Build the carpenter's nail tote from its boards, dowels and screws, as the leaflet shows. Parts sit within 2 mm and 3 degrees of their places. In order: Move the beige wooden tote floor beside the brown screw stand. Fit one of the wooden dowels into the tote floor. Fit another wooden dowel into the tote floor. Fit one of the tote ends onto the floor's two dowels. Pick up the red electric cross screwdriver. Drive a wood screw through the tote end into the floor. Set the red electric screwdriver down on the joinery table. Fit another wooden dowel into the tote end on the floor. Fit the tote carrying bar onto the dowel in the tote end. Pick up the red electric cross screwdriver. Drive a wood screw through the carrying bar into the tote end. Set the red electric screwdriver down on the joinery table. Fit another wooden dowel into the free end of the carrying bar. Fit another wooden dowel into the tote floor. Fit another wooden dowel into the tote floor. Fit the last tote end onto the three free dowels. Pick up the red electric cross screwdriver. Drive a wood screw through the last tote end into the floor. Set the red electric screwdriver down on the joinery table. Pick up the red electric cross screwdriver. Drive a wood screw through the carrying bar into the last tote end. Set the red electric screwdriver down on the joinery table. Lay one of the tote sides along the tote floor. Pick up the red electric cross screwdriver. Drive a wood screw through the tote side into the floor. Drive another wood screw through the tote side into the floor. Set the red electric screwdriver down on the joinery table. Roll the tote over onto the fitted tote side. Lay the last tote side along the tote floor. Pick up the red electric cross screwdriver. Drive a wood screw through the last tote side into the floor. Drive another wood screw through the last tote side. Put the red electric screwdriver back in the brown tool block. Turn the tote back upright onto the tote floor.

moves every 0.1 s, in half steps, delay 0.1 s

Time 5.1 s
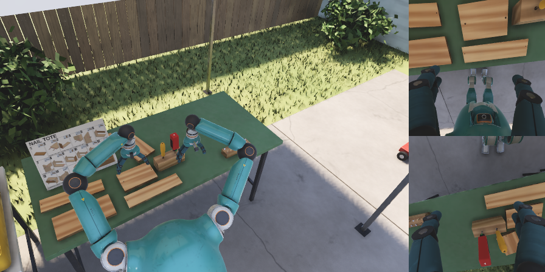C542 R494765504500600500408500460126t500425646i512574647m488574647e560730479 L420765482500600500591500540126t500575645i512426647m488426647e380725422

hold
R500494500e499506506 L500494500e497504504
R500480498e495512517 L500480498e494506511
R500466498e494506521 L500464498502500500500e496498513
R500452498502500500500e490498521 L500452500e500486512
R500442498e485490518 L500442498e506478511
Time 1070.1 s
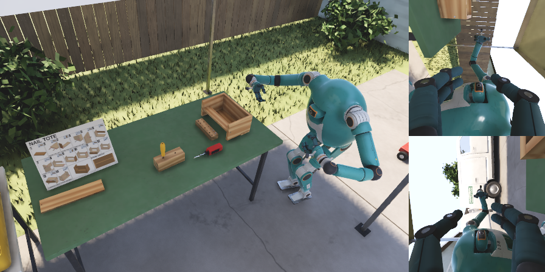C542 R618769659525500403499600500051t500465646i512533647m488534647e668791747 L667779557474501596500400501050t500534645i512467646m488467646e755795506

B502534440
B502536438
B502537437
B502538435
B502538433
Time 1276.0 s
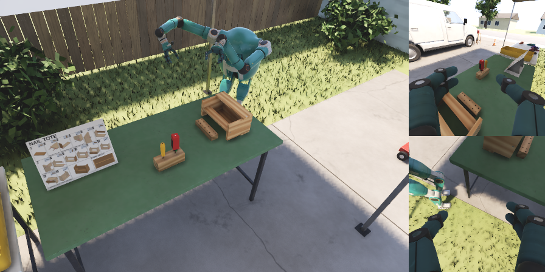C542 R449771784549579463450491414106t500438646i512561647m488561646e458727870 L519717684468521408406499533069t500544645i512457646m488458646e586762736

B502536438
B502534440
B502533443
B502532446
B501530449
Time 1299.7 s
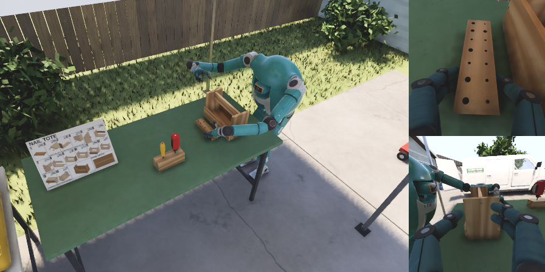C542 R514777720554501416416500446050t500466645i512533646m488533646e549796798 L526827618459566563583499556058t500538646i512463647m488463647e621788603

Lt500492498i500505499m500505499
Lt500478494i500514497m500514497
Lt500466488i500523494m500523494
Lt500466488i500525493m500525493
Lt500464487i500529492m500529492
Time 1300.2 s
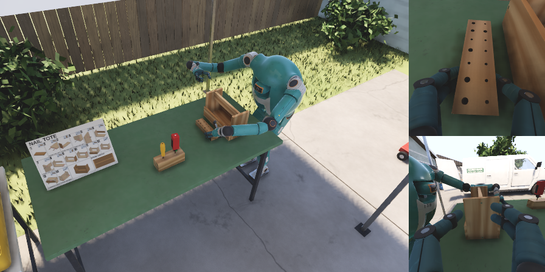C542 R514777720554501416416500446050t500466645i512533646m488533646e549796798 L526827618459566563583499555053t500535645i512465647m488464647e622788603

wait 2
L500480500
L501462496
L510458479
L522466457500500500500
L534474433
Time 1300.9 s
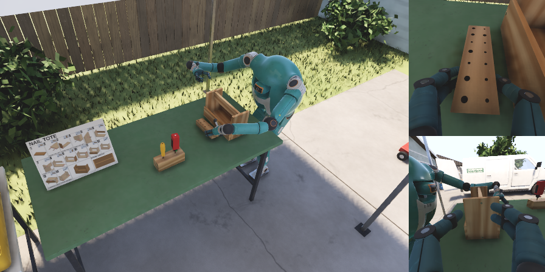C542 R514777720554500416416500446050t500466645i512533646m488533646e549796798 L528821615459567562583499556053t500535645i512465647m488465646e623785600

L542484418
L549490417
L549492425
L542494446500492500500
L534496467500482500500e557514473
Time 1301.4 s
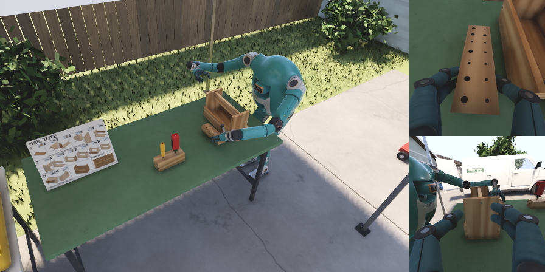C542 R514777720554501416416500446050t500466645i512533646m488533646e549796798 L540817594459567562583499556053t500535645i512465647m488465646e631782593

L530500481502472500500e573526476
L529498485502466502500e580530481
L530498489502464502500e584530486
L532498491502462500500
L534500494502462500500
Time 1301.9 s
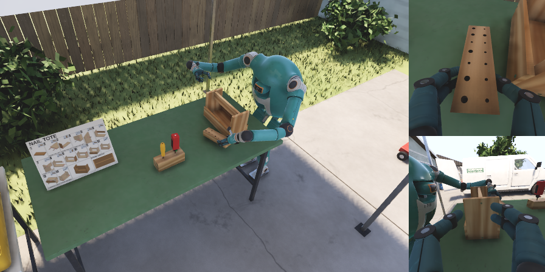C542 R514777720554501416416500446050t500466645i512533646m488533646e549796798 L547818590443567547563500577053t500535645i512465647m488465646e652789588

L533498496502462502500
L533498498502462502500
L531498497502462500500
L531498495502462500500
L533500496502462502500
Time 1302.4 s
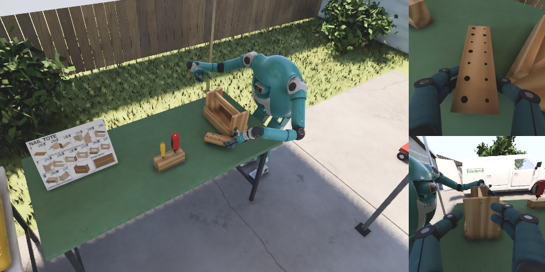C542 R514777720554500416416500446050t500466645i512533646m488533646e549796798 L556818588430567524532499595053t500535645i512465647m488465646e671792587

L533500498502462502500
L531498497502462500500
L531498495502462500500
L531500495500462500500
L531502497500462500500
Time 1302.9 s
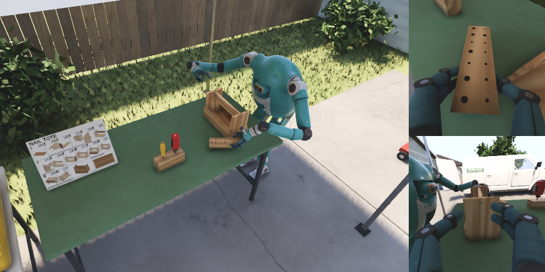C542 R514777720554500416416500446050t500466645i512533646m488533646e549796798 L564818586425567498496499600053t500535645i512465647m488465646e681796590

L529498497500462502500
L529498495502462502500
L531500495502462502500
L529500497500462500500
L528500503500464500500
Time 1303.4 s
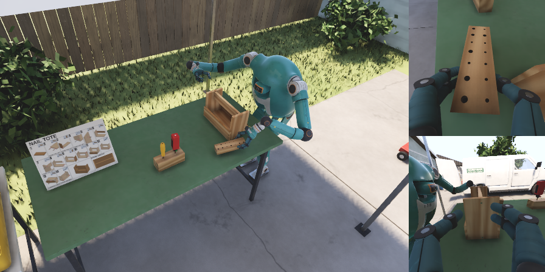C542 R514777720554501416416500446050t500466645i512533646m488533646e549796798 L573818584431566472462499592053t500535645i512465647m488465646e684804597

L529502511500472500500
L531508520500480500500
L528510529
L523510532498496502500
L512506522
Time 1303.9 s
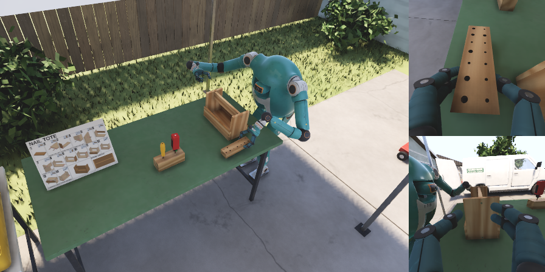C542 R514777720554501416416500446050t500466645i512533646m488533646e549796798 L580820589437567459445499583053t500535645i512465647m488465646e686810603

hold
hold
hold
L502512500497500504500e513500504
L502526500495500507500
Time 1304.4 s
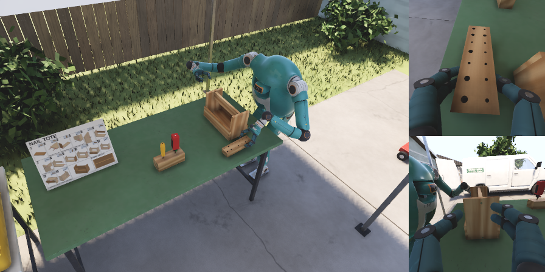C542 R514777720554501416416500446050t500466645i512533646m488533646e549796798 L581820591437566459444499583053t500535645i512465647m488465646e687810604

L502530500495500507500
L502524502495500505500
L500518502
L500516500
hold
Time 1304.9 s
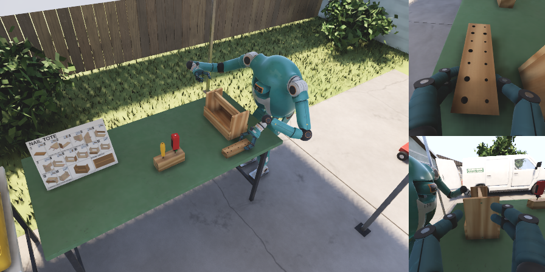C542 R514777720554501416416500446050t500466645i512533646m488533646e549796798 L581827591435562456444500583053t500535645i512465647m488465646e690813608

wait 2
L502508500t500482496i500515497m500515497
Lt500499500i500501500m500501500
Lt500501500i500499500m500499500
Lt500502500i500497500m500497500
Lt500503500i500496500m500497500
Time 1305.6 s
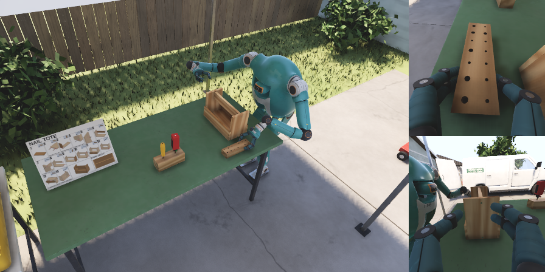C542 R514777720554500416416500446050t500466645i512533646m488533646e549796797 L581828591435562456444500583058t500538645i512463647m488463647e691813609

Lt500507500i500492500m500492500
Lt500512500i500490500m500489500
Lt500509500m500488500
Lm500490500
hold
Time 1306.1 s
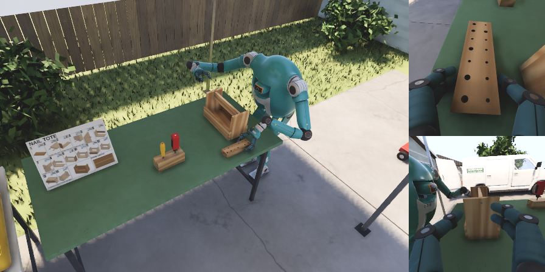C542 R514777720554501416416500446050t500466645i512533646m488533646e549796797 L581828591435562456444500583079t500549645i512453647m488452647e691813609

hold
hold
L500484498
L501466496m500500499e489488482
L501452496m500503500e486484475
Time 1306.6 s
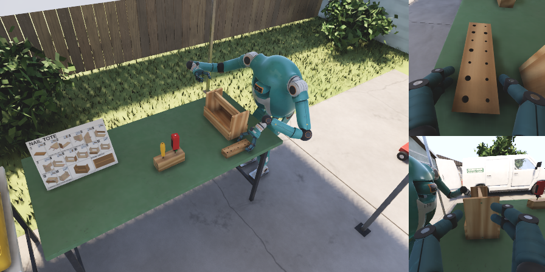C542 R514777720554501416416500446050t500466645i512533646m488533646e549796798 L582825591435562456444500583082t500549645i512452647m488448647e690812607

L501448496m500504500e484482475
L505442493e484480475
L508436487e484474473
L511430482e487470467
L514424478e488464463
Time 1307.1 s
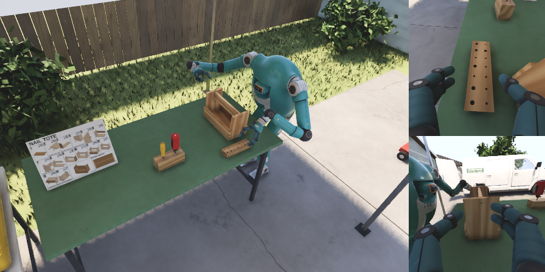C542 R514777720554500416416500446050t500466645i512533646m488533646e549796797 L583808588435562456444500583080t500549645i512452647m488451647e686806599

L514424476e488462463
L514426476e487462467
L511442482e490470476
L506460487e492478485
L503482492
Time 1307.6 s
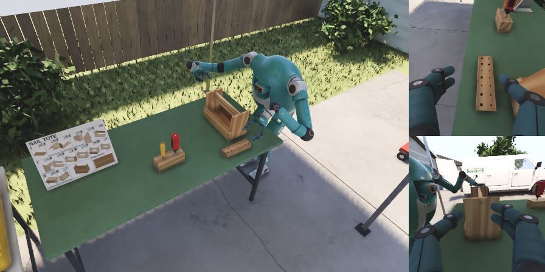C542 R514777720554500416416500446050t500466645i512533646m488533646e549796798 L587791583435562456444499583080t500549645i512452647m488451647e684797592

L500494498
hold
hold
hold
hold
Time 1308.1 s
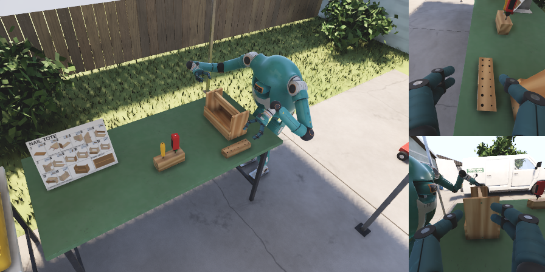C542 R514777720554501416416500446050t500466645i512533646m488533646e549796797 L587791582435562456444500583080t500549645i512452647m488451647e684797592

hold
hold
hold
hold
hold
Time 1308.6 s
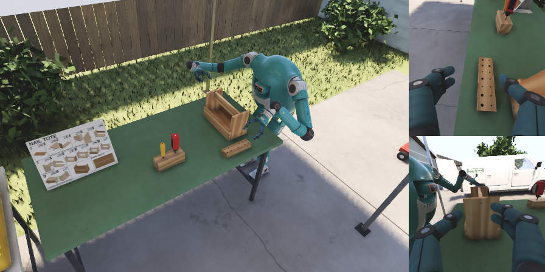C542 R514777720554501416416500446050t500466645i512533646m488533646e549796797 L587791582435562456444500583080t500549645i512452647m488451647e684797592

done
